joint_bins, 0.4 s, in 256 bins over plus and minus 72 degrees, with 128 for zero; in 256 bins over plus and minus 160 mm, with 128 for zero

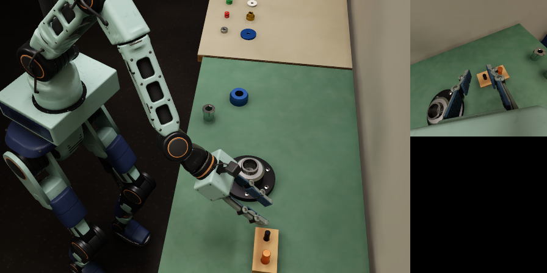R joints -5 35 -16 113 117 29 48, 672 2 136, 70 23 -67, 32 -95 0, 46. Torso joints 394. Camera 887 -570 1138, -35 53 -77, 84 55 0

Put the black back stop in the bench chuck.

129 134 128 124 130 128 128 84 128
